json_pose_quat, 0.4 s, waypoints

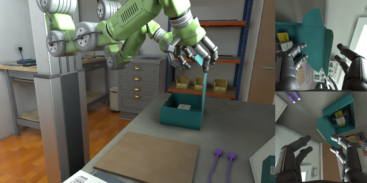R 624 -177 1110, 31 52 -79, -85 52 1, 51, tips 18 -34 146, 18 34 147, -18 34 146, -18 -34 147. L 563 41 1105, 83 0 -56, 56 2 83, 81, tips 19 50 147, 18 -47 147, -18 -47 147, -18 48 147. Base. Camera 682 -833 1189, -37 89 -27, 92 38 1
{"right": {"position": [0.624, -0.177, 1.110], "rotation": [0.280, -0.461, 0.827, 0.161], "gripper": 0.051, "thumb": [0.018, -0.034, 0.146], "index": [0.018, 0.034, 0.147], "middle": [-0.018, 0.034, 0.146], "ring": [-0.018, -0.034, 0.147]}, "left": {"position": [0.563, 0.041, 1.105], "rotation": [0.335, 0.617, 0.631, 0.330], "gripper": 0.081, "thumb": [0.019, 0.050, 0.147], "index": [0.018, -0.047, 0.147], "middle": [-0.018, -0.047, 0.147], "ring": [-0.018, 0.048, 0.147]}, "base": [0.000, 0.000, 0.000]}

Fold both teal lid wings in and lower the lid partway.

{"right": {"position": [0.625, -0.177, 1.110], "thumb": [0.018, -0.033, 0.147], "ring": [-0.018, -0.033, 0.147]}, "left": {"position": [0.566, 0.085, 1.115], "rotation": [0.304, 0.604, 0.708, 0.204], "gripper": 0.072, "thumb": [0.019, 0.044, 0.146], "index": [0.018, -0.043, 0.147], "middle": [-0.018, -0.042, 0.147], "ring": [-0.018, 0.042, 0.147]}}
